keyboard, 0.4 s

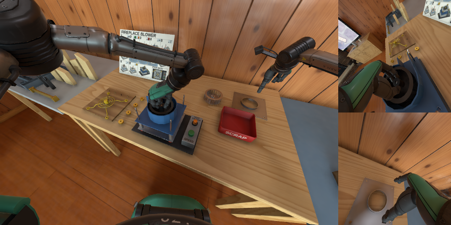R 470 343 476, 1 100 -1, 69 0 73, 96, tips 15 -12 123, 23 102 125, 6 107 125, -10 40 66, -21 39 60. L -36 340 339, 0 100 1, 98 0 -21, 16, tips 14 -30 124, 24 -62 126, 6 -61 126, -10 -43 56, -22 -41 51. Base. Head 4 41. Camera 480, -1 75 66, 100 1 0

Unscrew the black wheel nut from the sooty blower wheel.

R> x1 L> e3 z5 thumb -4 15 3 index 1 -10 2 middle 0 -9 2
